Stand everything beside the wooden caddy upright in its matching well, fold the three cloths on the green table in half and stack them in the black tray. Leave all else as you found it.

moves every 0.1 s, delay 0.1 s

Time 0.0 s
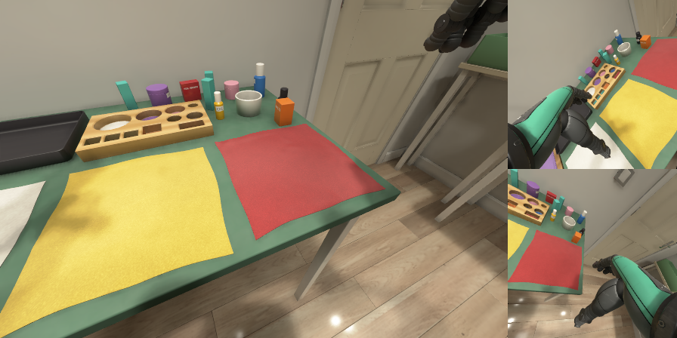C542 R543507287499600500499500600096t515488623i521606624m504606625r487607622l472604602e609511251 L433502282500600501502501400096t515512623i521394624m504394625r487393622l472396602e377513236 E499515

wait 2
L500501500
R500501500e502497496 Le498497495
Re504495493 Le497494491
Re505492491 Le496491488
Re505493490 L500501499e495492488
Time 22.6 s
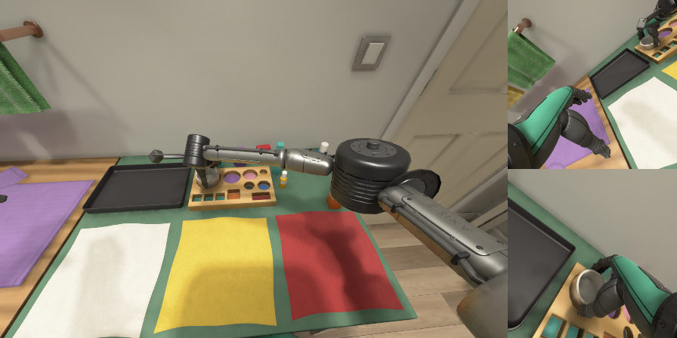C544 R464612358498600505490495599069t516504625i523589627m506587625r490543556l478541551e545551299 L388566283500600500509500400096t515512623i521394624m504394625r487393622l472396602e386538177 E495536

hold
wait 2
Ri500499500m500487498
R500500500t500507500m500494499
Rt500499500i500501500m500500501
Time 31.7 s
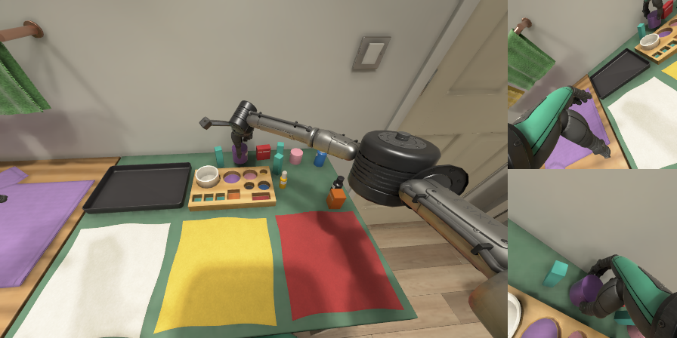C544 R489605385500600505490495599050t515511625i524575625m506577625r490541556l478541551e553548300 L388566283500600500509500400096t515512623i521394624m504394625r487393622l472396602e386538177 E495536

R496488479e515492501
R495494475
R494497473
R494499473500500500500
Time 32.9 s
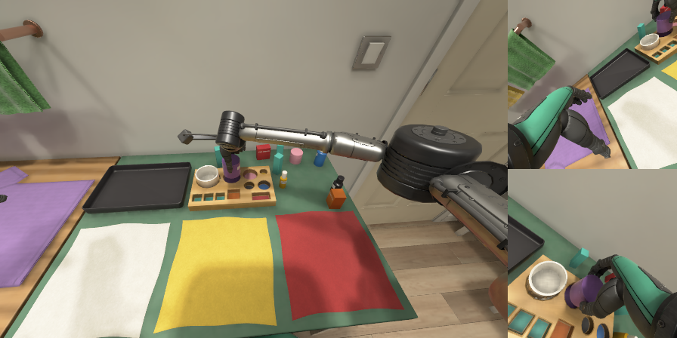C544 R484600361500600506490494599050t515511624i524576625m506577625r490543556l478542551e564546300 L388566283500600500509500400096t515512623i521394624m504394625r487393622l472396602e386538177 E495536

R499502499
hold
R500500500
hold
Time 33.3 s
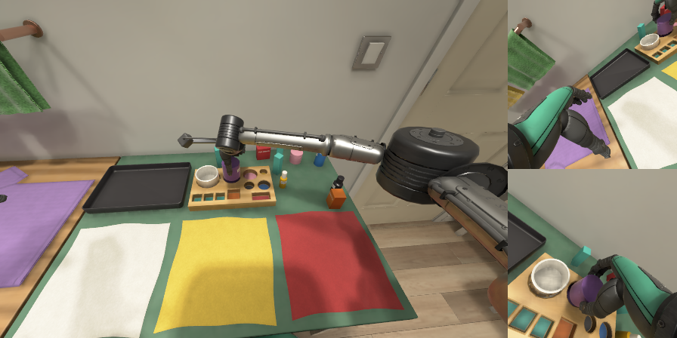C544 R483602360500600505490495599050t515511624i524576625m506577625r490543556l478542551e564546300 L388566283500600500509500400096t515512623i521394624m504394625r487393622l472396602e386538177 E495536

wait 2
R500500500500501501500
R500501501
R500503502500500501500
R500504503
R500505502
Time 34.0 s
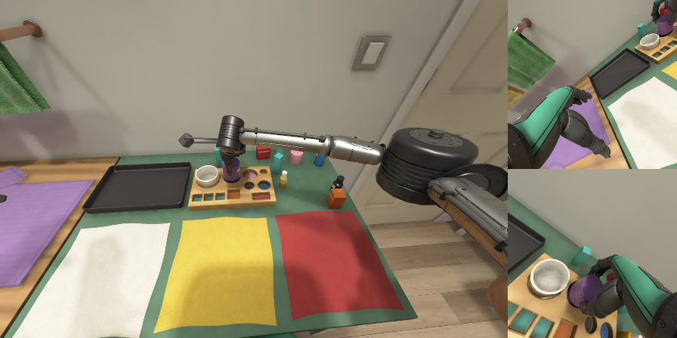C544 R483603361499600505491494599050t515511624i524576625m506577625r490543556l478542551e564547300 L388566283500600500509500400096t515512623i521394624m504394625r487393622l472396602e386538177 E495536

R500505501
R500505500
R500505500
R500506499
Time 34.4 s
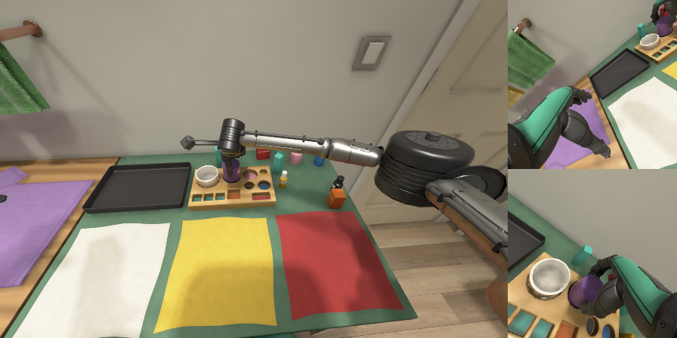C544 R483605361499600505491494599050t515511624i524576625m506577625r490543556l478542551e564548300 L388566283500600500509500400096t515512623i521394624m504394625r487393622l472396602e386538177 E495536

R500506499
R500506500
R500505500
R500506500
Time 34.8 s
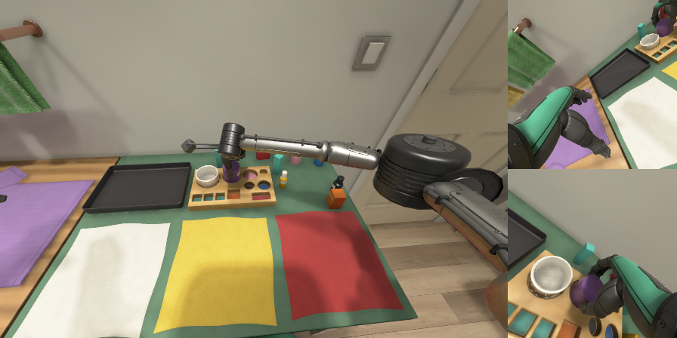C544 R483607361499600505491494599050t515511624i524576625m506577625r490543556l478542551e564549300 L388566283500600500509500400096t515512623i521394624m504394625r487393622l472396602e386538177 E495536

R500505500
R500505500
R500504500
R500504499
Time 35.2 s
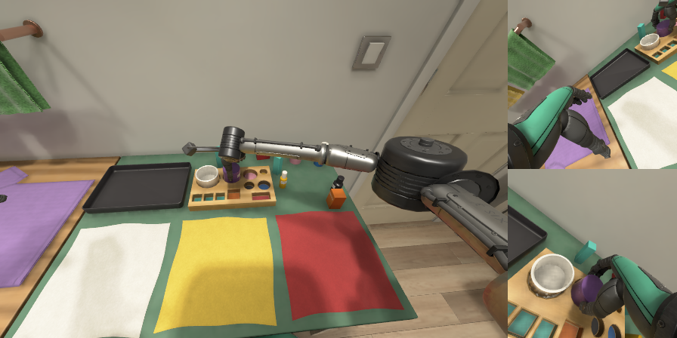C544 R483609361499600506491494599050t515511624i524576625m506577625r490543556l478542551e563550299 L388566283500600500509500400096t515512623i521394624m504394625r487393622l472396602e386538177 E495536

R500500500
hold
R500500500
hold
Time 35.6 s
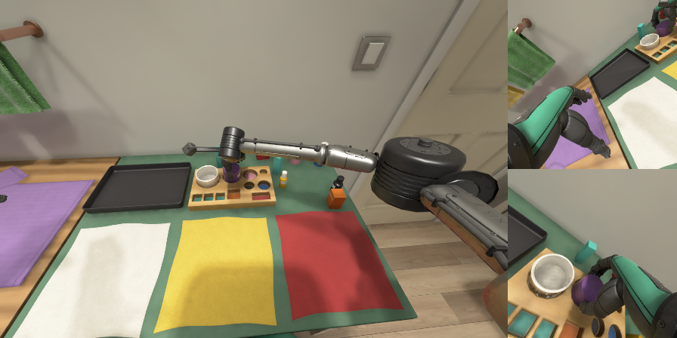C544 R483609361499600505491495599050t515511624i524576625m506577625r490543556l478542551e563550300 L388566283500600500509500400096t515512623i521394624m504394625r487393622l472396602e386538177 E495536

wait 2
Rt501521497i499490498m500489497
Rt500509499i500495499m500495499
Rt500499500i500501500m500501500
hold
Rt500499500i500502500m500502500
Rt500499500i500502500m500502500
Rt500497500i500504500m500504500
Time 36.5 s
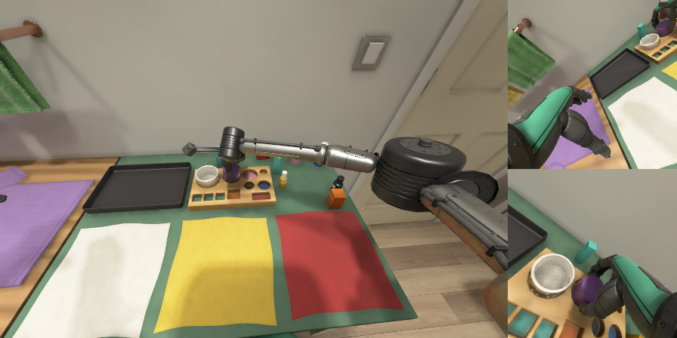C544 R483609361499600505491495599055t515508624i524578625m506580625r490543556l478542551e563550299 L388566283500600500509500400096t515512623i521394624m504394625r487393622l472396602e386538177 E495536

Rt500492500i500512500m500510500r500498504l500498504
Rt500494500r500499504l500499503
Rt500498500i500507500r500498507l501498506
Rl501499503
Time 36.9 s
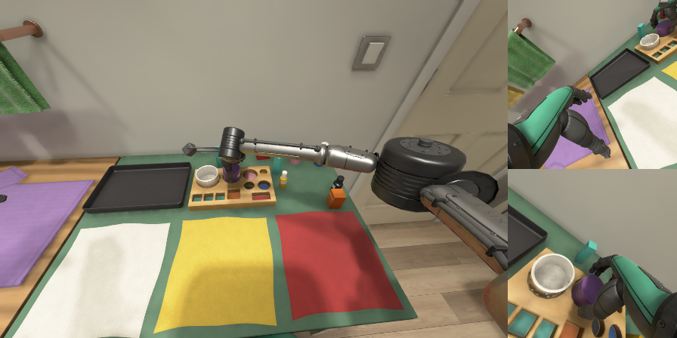C544 R483610361499600505491494599072t515502624i524589625m507589625r490541560l478540554e563550299 L388566283500600500509500400096t515512623i521394624m504394625r487393622l472396602e386538177 E495536

Rr500500504l500500502
Rr500500502l500500502
Rr500500502l501499502
Rl501499503
Rr500500502
R500499500
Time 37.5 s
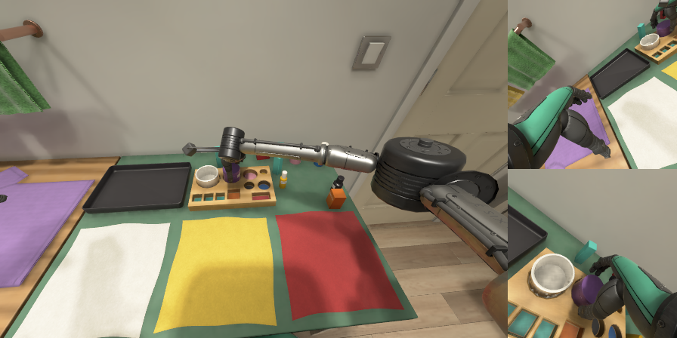C544 R483610361499600505491494599071t515503624i524590625m507590625r490541565l479539559e563550299 L388566283500600500509500400096t515512623i521394624m504394625r487393622l472396602e386538177 E495536

R500497499
R500494499
R500489500
R501485500
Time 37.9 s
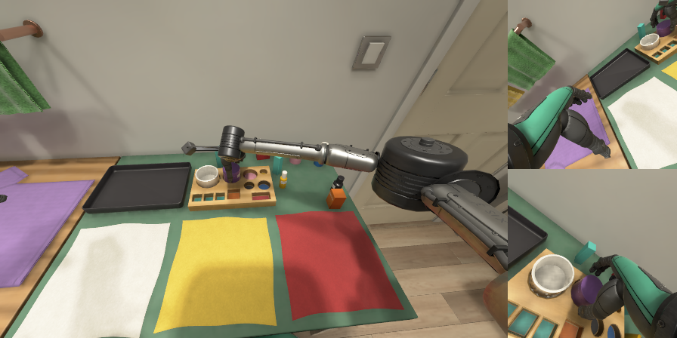C544 R483608361499600506491494599071t515503624i524590625m507590625r490541566l479539560e563550299 L388566283500600500509500400096t515512623i521394624m504394625r487393622l472396602e386538177 E495536

R501479500
R502475501
R505471503
R512472505t500501500m500499500
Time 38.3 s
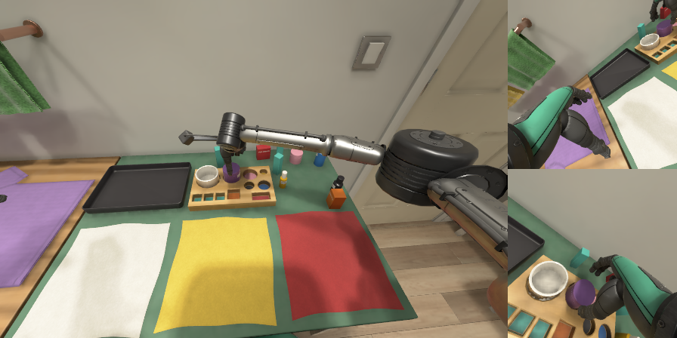C544 R484600361499600506491494599071t515503624i524589625m507590625r490541566l479539560e565547300 L388566283500600500509500400096t515512623i521394624m504394625r487393622l472396602e386538177 E495536

R521480509e517488499
R529490513
R533496516t500501500i500499500
R533499516499500500500
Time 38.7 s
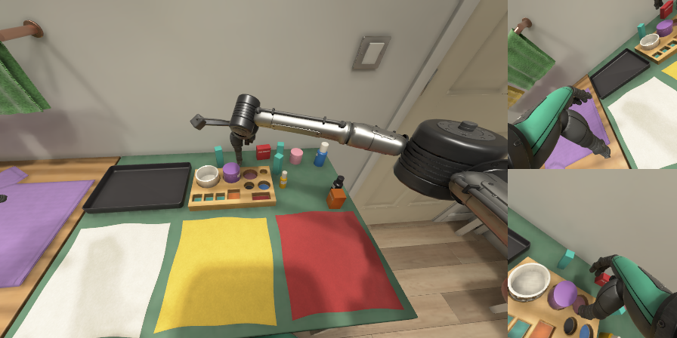C544 R493593365499600506491494599070t515504624i524589625m507589625r490541566l479539560e570543300 L388566283500600500509500400096t515512623i521394624m504394625r487393622l472396602e386538177 E495536

R534500516t500501500m500499500
R533500515t500502500
R534500515i500499500e519497494
R534500516t500502500e518496494
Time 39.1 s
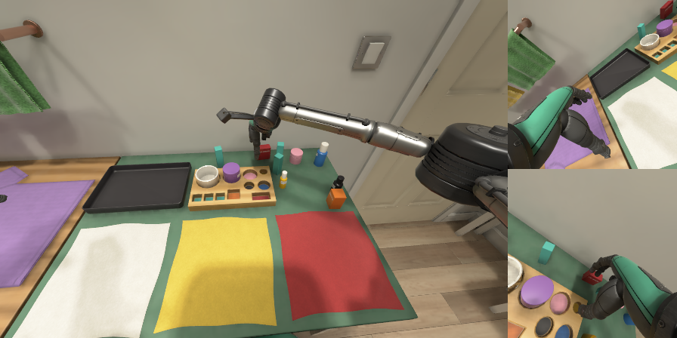C544 R506593371499600505491495599068t515505624i524589625m506588625r490541566l479539560e579543297 L388566283500600500509500400096t515512623i521394624m504394625r487393622l472396602e386538177 E495536

R534499517t500501500i500499500m500499500
R533500516499500500500i500499500
R533500515m500499500
R534500515i500499500m500499500
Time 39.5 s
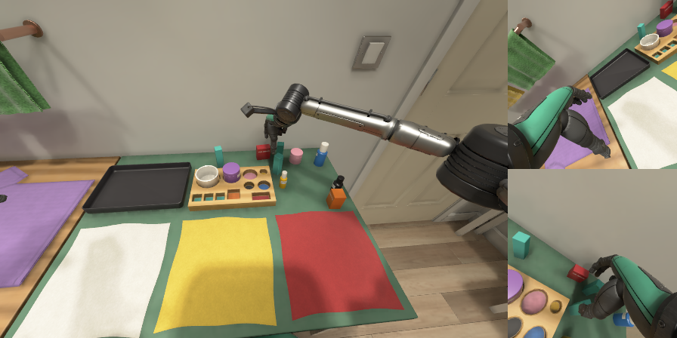C544 R521592379499600504491496599066t515506624i524587625m506587625r490541566l479539560e586542295 L388566283500600500509500400096t515512623i521394624m504394625r487393622l472396602e386538177 E495536

R534500516t500501500i500499500
R533500516
R533500516i500499500m500499500e508497496
R532502515500500499500t500502500e507498496
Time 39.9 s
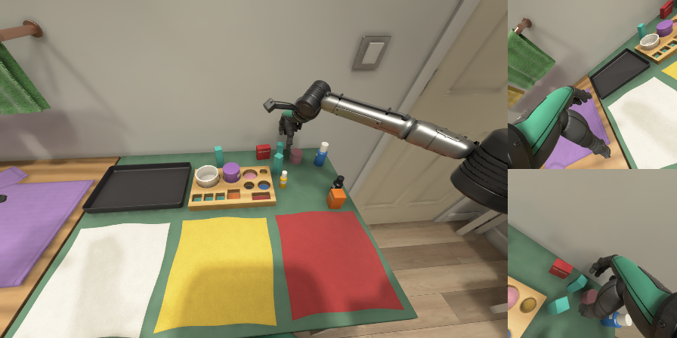C544 R533593384499600504491496599064t515507624i524587625m506587625r490541566l479539560e590543293 L388566283500600500509500400096t515512623i521394624m504394625r487393622l472396602e386538177 E495536

R530509514t500506500i500497500m500497500r500500498l500501499e504501498
R524519511499500500500t500501500i500499500m500499500r500499500l500501500
R515527507
R506531502t500498500r500500501l500500501
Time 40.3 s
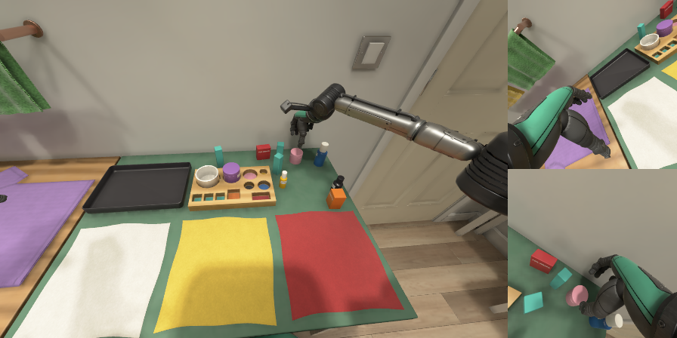C544 R544597389499600503491497600059t515510624i524585625m506585625r490540566l479539559e592543292 L388566283500600500509500400096t515512623i521394624m504394625r487393622l472396602e386538177 E495536

R500530500
R499526500
R500521500
R500517499
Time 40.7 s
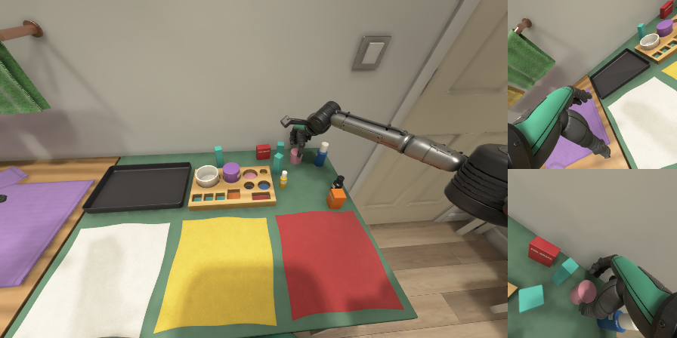C544 R545609390499600503491497600061t515509624i524585625m506585625r490540566l479539560e590548292 L388566283500600500509500400096t515512623i521394624m504394625r487393622l472396602e386538177 E495536

R500511500
R500506500
R500502500
hold
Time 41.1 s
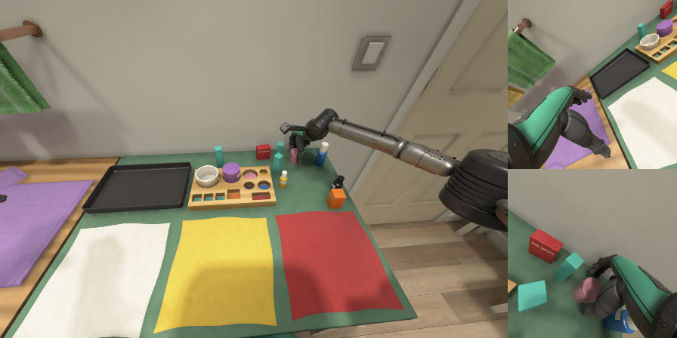C544 R545613389499600503491497600061t515509624i524585625m506585625r490540566l479539560e589550292 L388566283500600500509500400096t515512623i521394624m504394625r487393622l472396602e386538177 E495536

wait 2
Rt500504500i500496500m500496500
Rt500505500i500495500m500495500
Rt500505500i500495500m500495500
Rt500505500i500495500m500495500
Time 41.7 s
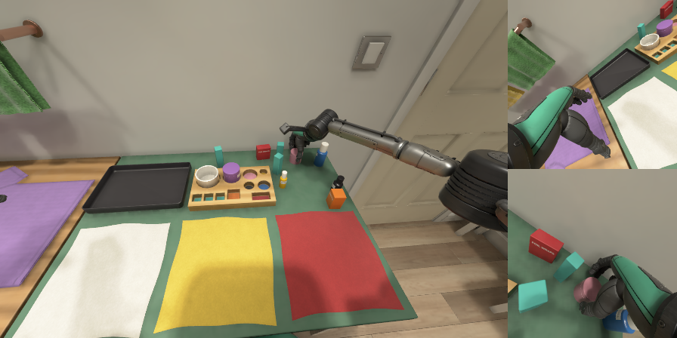C544 R545613389499600503491497600054t515512624i524581625m506581625r490540566l479539560e589550292 L388566283500600500509500400096t515512623i521394624m504394625r487393622l472396602e386538177 E495536

Rt500504500i500495500m500495500
Rt500504500i500495500m500495500
Rt500499500i500495500m500495500
Ri500495500m500495500
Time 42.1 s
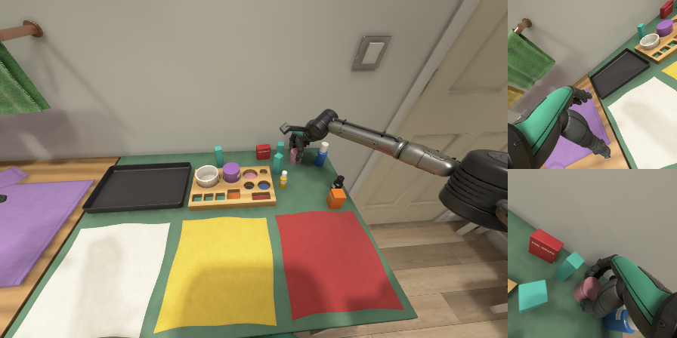C544 R545613389499600503491497600045t515516624i524575625m506576625r490540566l479539560e589550292 L388566283500600500509500400096t515512623i521394624m504394625r487393622l472396602e386538177 E495536

Ri500495500m500500499
Ri500495500m500501500
Ri500498500
Rt500508499i499497499m500496499r500500499l500500499
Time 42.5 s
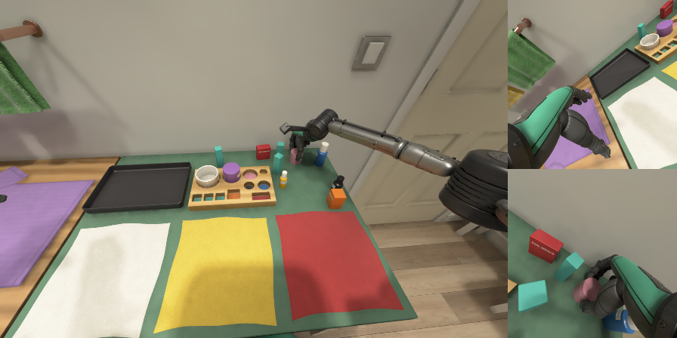C544 R545613389499600503491497600044t515513624i524571626m506575625r490540566l479539560e589550292 L388566283500600500509500400096t515512623i521394624m504394625r487393622l472396602e386538177 E495536

Rt501516498i499494498m500492498r500500497l500500497
Rt501522496i499491497m500489497l501500497
Ri499490498r500500497
Rt501521496i499490498m499490497r500500497l501501498
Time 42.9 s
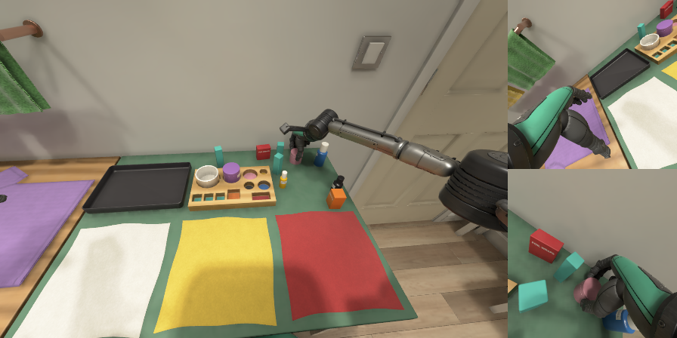C544 R545613389499600503491497600040t515516624i524570625m507573625r490540564l479539558e589550292 L388566283500600500509500400096t515512623i521394624m504394625r487393622l472396602e386538177 E495536

Rr500500497l501500498
Rt501520497r500500497l500500498
Rt501514498i499493498m500493498r500500497l500500498
Ri499493499l500500498
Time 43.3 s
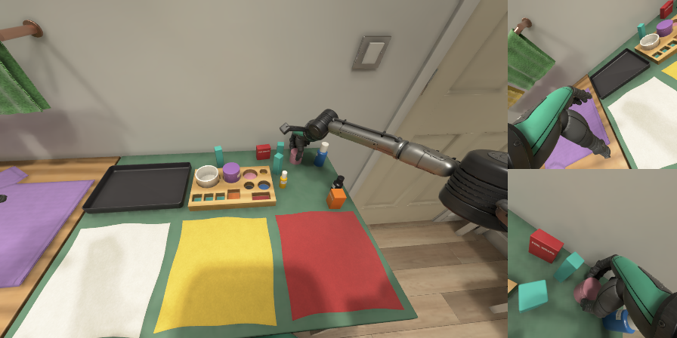C544 R545613389499600503491497600040t515516624i524570625m506573625r490540561l479540555e589550292 L388566283500600500509500400096t515512623i521394624m504394625r487393622l472396602e386538177 E495536

Rr500501497l500501498
Rl500501498
R500498500
R500496500r499501499l500501499
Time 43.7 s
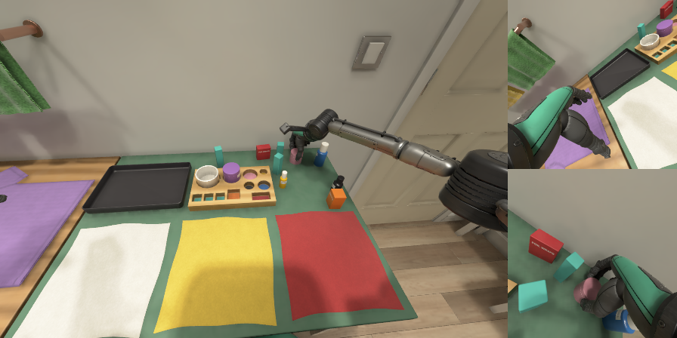C544 R545613389499600503491497600040t515516624i524570625m506573625r491541557l479541552e589550292 L388566283500600500509500400096t515512623i521394624m504394625r487393622l472396602e386538177 E495536

R500491500
R500487500
R500481500t500514498r500501499l500500499e504489500
R500476500t500515498
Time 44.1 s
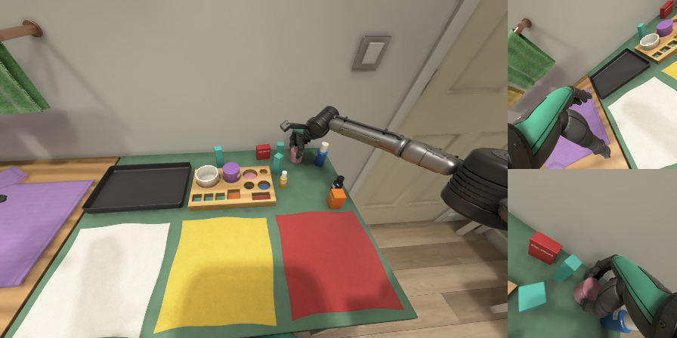C544 R545610389499600503491497600040t515516624i524570626m506573625r490542557l478542552e590549292 L388566283500600500509500400096t515512623i521394624m504394625r487393622l472396602e386538177 E495536

R501470500t500517497i499491498m500491498r500501499
R500467499t501520497m500490498
R498464498t501521496i498490497
R494464496m500490497
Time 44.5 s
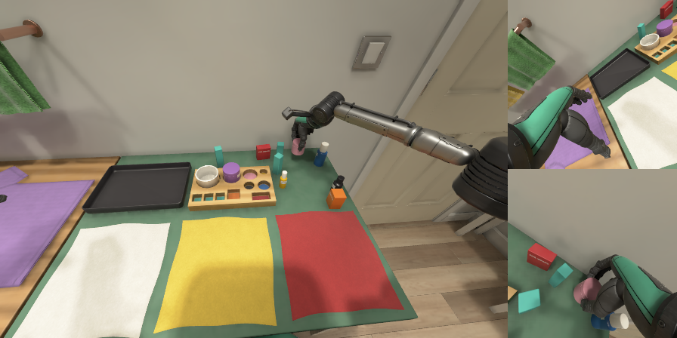C544 R545600390499600504491496600040t515516624i524570625m506573625r490543556l478542551e592544292 L388566283500600500509500400096t515512623i521394624m504394625r487393622l472396602e386538177 E495536

R486471492
R476483486
R469494482e497495502
R467498481
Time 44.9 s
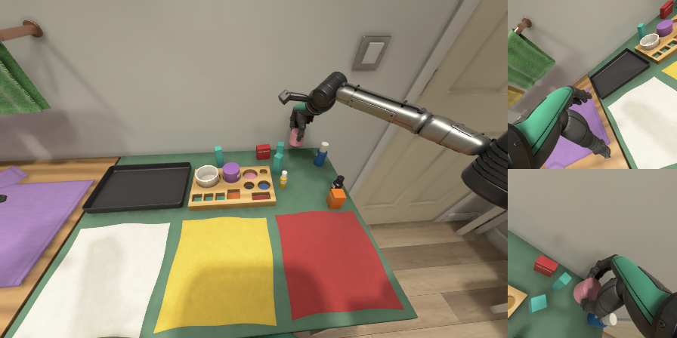C544 R538588385499600503491496600040t515516624i523570625m506573625r490543556l478542551e592540292 L388566283500600500509500400096t515512623i521394624m504394625r487393622l472396602e386538177 E495536

R467499481
R466499480
R467500480
R466500480
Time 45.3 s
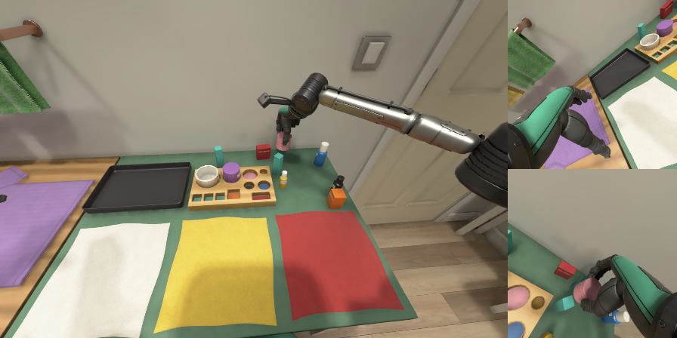C544 R526588379499600503491497600040t515516624i523570625m506573625r490543556l478542551e590540293 L388566283500600500509500400096t515512623i521394624m504394625r487393622l472396602e386538177 E495536

R466500481e487498506
R467499481
R467499481
R467501480
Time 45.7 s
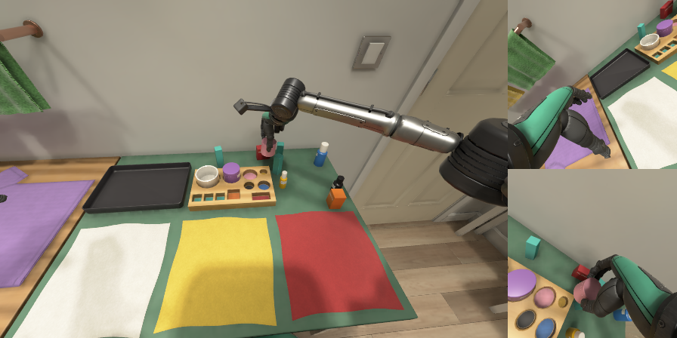C544 R511588370499600503491497600040t515516624i523570625m506573625r490543556l478542551e583540296 L388566283500600500509500400096t515512623i521394624m504394625r487393622l472396602e386538177 E495536

R472508483
R478518487
R487525493
R494527497e495509500
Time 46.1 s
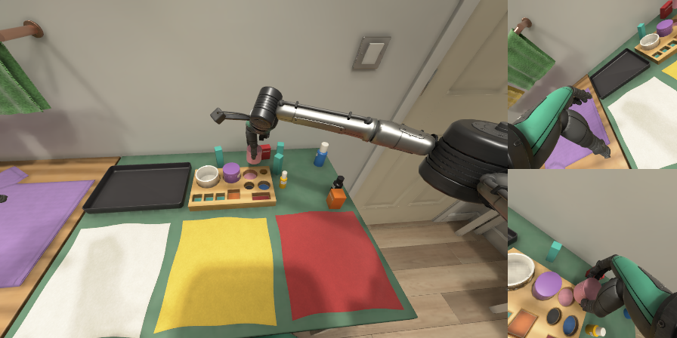C544 R500593364499600503491497600040t515516624i523570625m506573625r490543556l478542551e578544298 L388566283500600500509500400096t515512623i521394624m504394625r487393622l472396602e386538177 E495536

R499523499
R500518500
R501513500
R500508500501500500500
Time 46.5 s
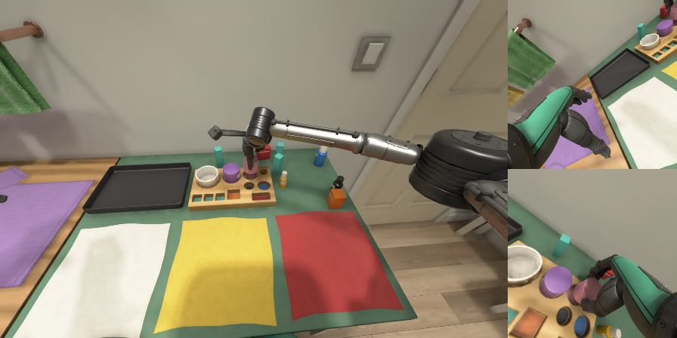C544 R500601364499600503491497600040t515516624i523570625m506573625r490543556l478542551e577546297 L388566283500600500509500400096t515512623i521394624m504394625r487393622l472396602e386538177 E495536

hold
hold
hold
R500500500
hold
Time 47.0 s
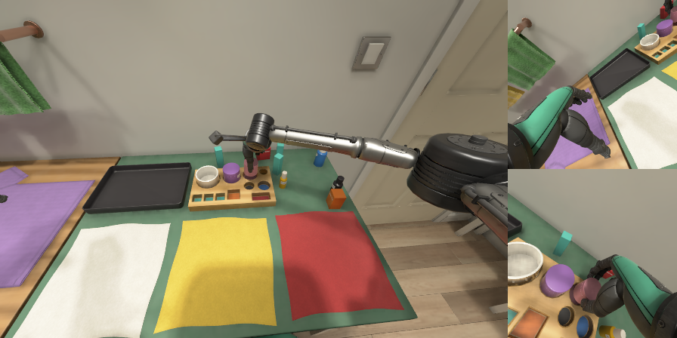C544 R499604364499600504491496600040t515516624i523570625m506573625r490543556l478542551e577547297 L388566283500600500509500400096t515512623i521394624m504394625r487393622l472396602e386538177 E495536

R500501500500500499500
R499503499
R498504499501500499500
R498505499501500499500
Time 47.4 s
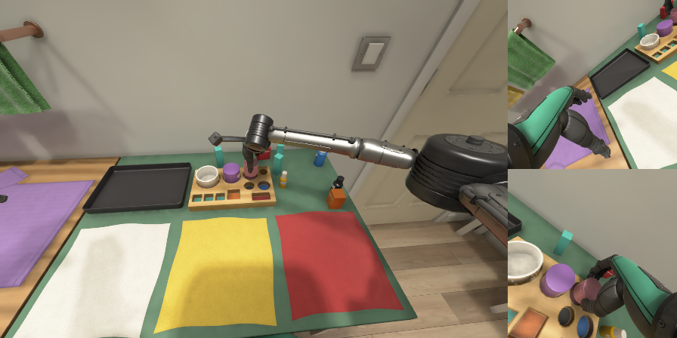C544 R499605364500600504491496600040t515516624i523570625m506573625r490543556l478542551e576547297 L388566283500600500509500400096t515512623i521394624m504394625r487393622l472396602e386538177 E495536

R499505500
R500505500
R501505500
R501505500
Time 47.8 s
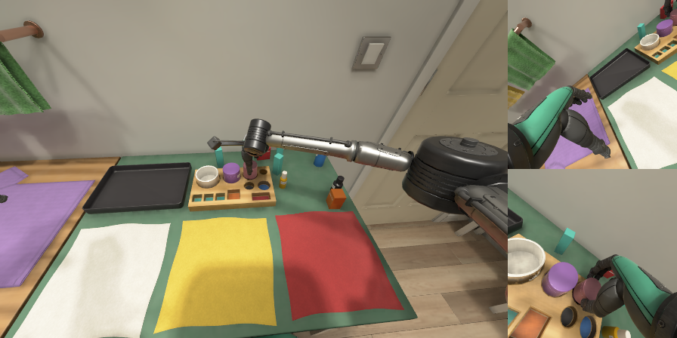C544 R499607364501600505491496599040t515516624i523570625m506573625r490543556l478542551e575549297 L388566283500600500509500400096t515512623i521394624m504394625r487393622l472396602e386538177 E495536

R501506500
R500506500
R500506500
R500505500
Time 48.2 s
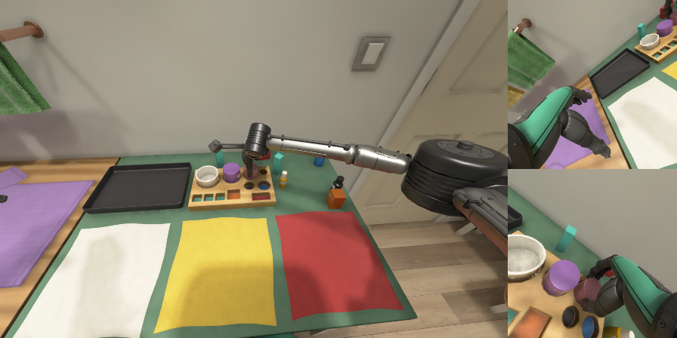C544 R499609364501600505491496599040t515516624i523570625m506573625r490543556l478542551e575550297 L388566283500600500509500400096t515512623i521394624m504394625r487393622l472396602e386538177 E495536

R500505500
R500505500
R500504500
R500502500
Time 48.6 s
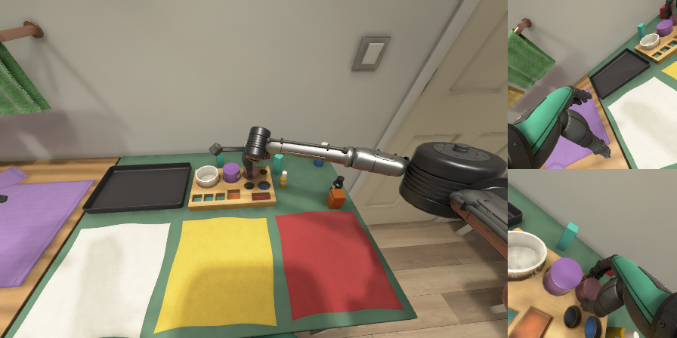C544 R499612364501600505491495599040t515516624i523570625m506573625r490543556l478542551e575551297 L388566283500600500509500400096t515512623i521394624m504394625r487393622l472396602e386538177 E495536

R500502499
hold
R500500500
hold
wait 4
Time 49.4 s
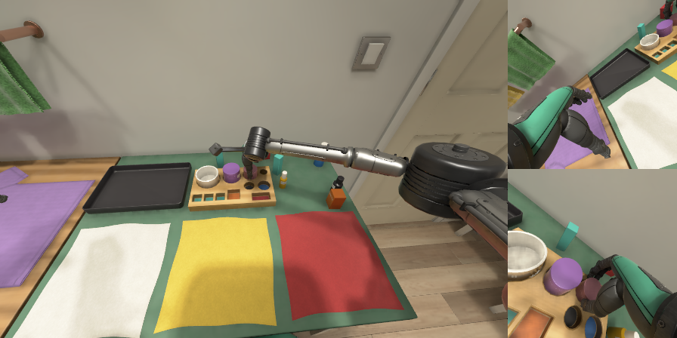C544 R499612364501600504491496599040t515516624i524570625m506573625r490543556l478542551e575551297 L388566283500600500509500400096t515512623i521394624m504394625r487393622l472396602e386538177 E495536

Rt501518497i499492498m500491497
Rt500507499i500497499m500496499
Rt500499500i500501500m500501500
Rt500499500i500501500m500501500
Rt500498500i500502500m500502500
Rt500498500i500502500m500502500
Rt500496500i500505500m500505500
Rt500493500i500511500m500509500r500497503l500499501
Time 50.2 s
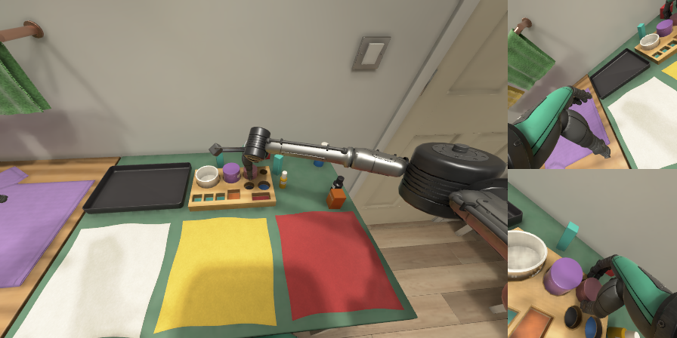C544 R499612364501600505491496599046t515513624i524573625m506576625r490543556l478542551e575551297 L388566283500600500509500400096t515512623i521394624m504394625r487393622l472396602e386538177 E495536

Rt500496500i500510500r500498506l501498505
Ri500507500r500499505l500499504
Rr500500503l501499506
Rr500501504
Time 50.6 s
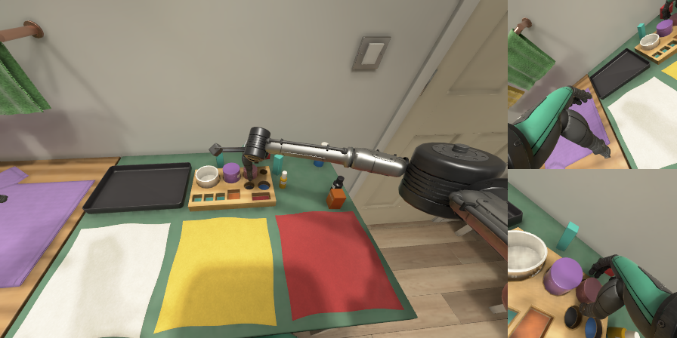C544 R499612364501600505491496599060t514508624i524584625m506584625r490541561l478540555e575551297 L388566283500600500509500400096t515512623i521394624m504394625r487393622l472396602e386538177 E495536

Rl501499504
Rr500500502l500500502
Rt501501500r500500502l500500501
hold
Rr500499501
hold
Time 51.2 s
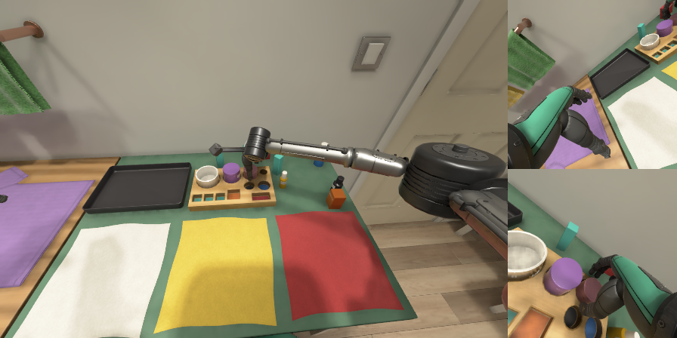C544 R499612364501600505491496599060t515509624i524584625m506584625r490540566l479539559e575551297 L388566283500600500509500400096t515512623i521394624m504394625r487393622l472396602e386538177 E495536

R500499499
R500497499
R500493500
R500489500
R500484500
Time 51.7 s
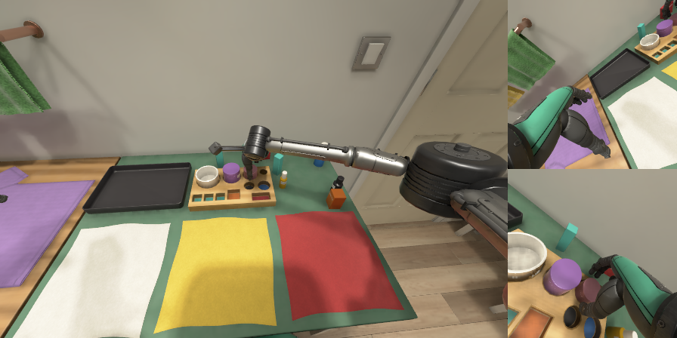C544 R499610364501600505491495599060t515509624i524584625m506584625r490540566l479539559e575551297 L388566283500600500509500400096t515512623i521394624m504394625r487393622l472396602e386538177 E495536

R500479500
R503475500t500501500i500499500m500499500
R508473498
R515476495499500500500
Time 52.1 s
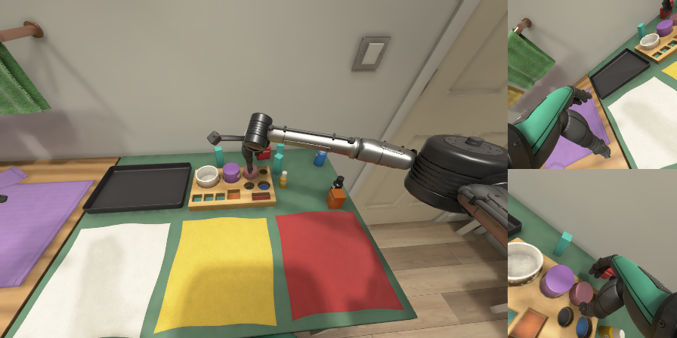C544 R500602364501600505491495599059t515509624i524584625m506584625r490540566l479539559e576548297 L388567283500600500509500400096t515512623i521394624m504394625r487393622l472396602e386538177 E495536

R523485493t500506500i500497500m500497499e523490493
R529494492498500500500t500501500i500499500m500499500
R532499492t500501500m500499500
R532500491498500500500t500505500i500497500m500497500
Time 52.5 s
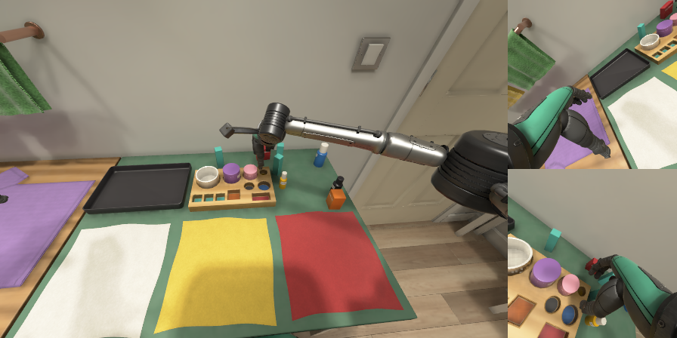C544 R509596361501600503491497600054t515512624i524582625m506582625r490540566l479539559e584545295 L388567283500600500509500400096t515512623i521394624m504394625r487393622l472396602e386538177 E495536

R532500491498500501500t500501500i500499500m500499500
R532501491t500504500i500495500m500495500
R531505491498500500500t500504500i500495500m500495500
R526510492498500500500
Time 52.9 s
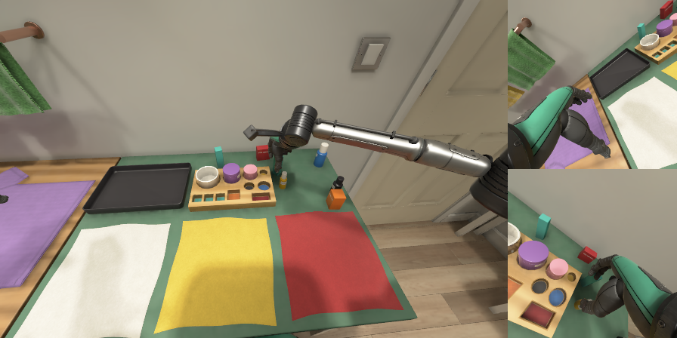C544 R522597358500600502491498600048t515515624i524578625m506579625r490540566l479539559e596545289 L388567283500600500509500400096t515512623i521394624m504394625r487393622l472396602e386538177 E495536

R517517495t500504500i500495500m500495500
R509521498t500504500i500496500m500496500e506503495
R503521499t500501500i500499500m500499500
R501515500t500508499i500497500m500497499r500501499l500500499
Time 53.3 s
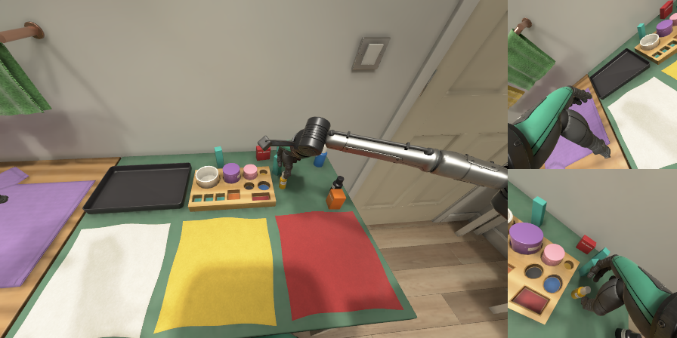C544 R528605356500600500491500600037t516521624i524573625m506573625r490540566l479539559e601546285 L388567283500600500509500400096t515512623i521394624m504394625r487393622l472396602e386538177 E495536

R500511500t499500500i500500501m501500500r500500501l501500500
R500506500t500506499i500496499m500497499r500500499l500500499
Rt500498501i500500499m500500501r500500501l500500501
Ri500501500
